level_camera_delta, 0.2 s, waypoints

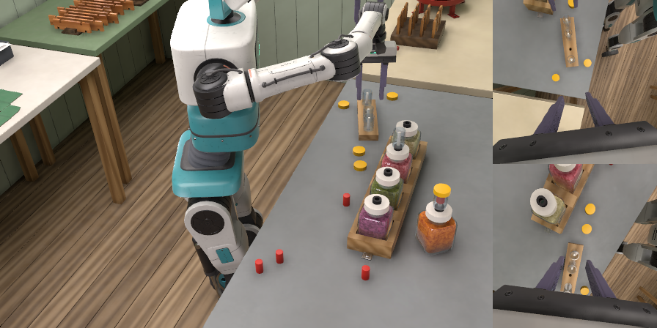R 299 947 1549, 0 100 0, -100 0 9, 54. L 329 858 1810, 0 100 0, -100 0 9, 54. Base. Camera 1096, -5 61 79, 100 8 0

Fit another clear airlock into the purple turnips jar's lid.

R499532502500500500500 L500500500 B500500500
